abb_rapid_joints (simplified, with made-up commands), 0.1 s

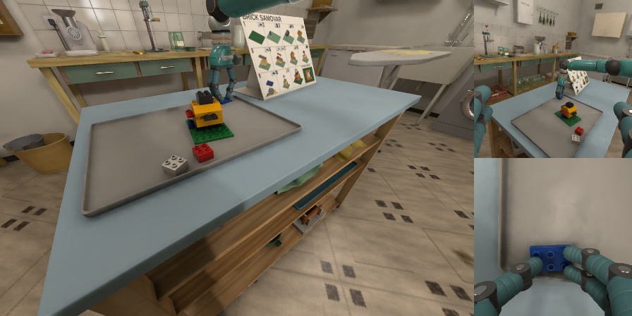R joints 80 62 -60 50 -95 82 96, 606 -451 810, 1 0 -100, 1 100 0, 22, tips 0 -20 146, 12 19 147, -12 19 147. L joints 21 52 31 141 -72 55 -104, 377 175 1135, 46 -89 -7, -89 -46 5, 126, tips 0 75 145, 12 -74 147, -12 -74 147. Torso joints 433. Base. Head -46 38. Camera 163 -62 981, 55 -57 -61, -72 -70 0
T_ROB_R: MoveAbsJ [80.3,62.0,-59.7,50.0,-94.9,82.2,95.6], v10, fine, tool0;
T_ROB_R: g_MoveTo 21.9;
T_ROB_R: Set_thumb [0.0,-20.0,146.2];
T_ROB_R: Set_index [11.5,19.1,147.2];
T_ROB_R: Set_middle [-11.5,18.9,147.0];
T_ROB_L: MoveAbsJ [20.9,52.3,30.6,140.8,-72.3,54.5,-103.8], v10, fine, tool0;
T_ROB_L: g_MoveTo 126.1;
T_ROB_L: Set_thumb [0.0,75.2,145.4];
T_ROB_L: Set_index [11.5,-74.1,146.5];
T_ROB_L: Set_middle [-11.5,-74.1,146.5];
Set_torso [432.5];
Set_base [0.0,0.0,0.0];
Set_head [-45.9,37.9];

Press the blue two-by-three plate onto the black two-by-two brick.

T_ROB_R: MoveAbsJ [81.0,64.4,-59.4,54.6,-94.5,84.1,96.3], v200, fine, tool0;
T_ROB_R: g_MoveTo 7.1;
T_ROB_R: Set_thumb [0.0,-0.5,138.2];
T_ROB_R: Set_index [11.5,4.6,142.2];
T_ROB_R: Set_middle [-11.5,4.4,141.9];
T_ROB_L: MoveAbsJ [20.9,52.3,30.7,140.8,-72.2,54.5,-103.8], v10, fine, tool0;
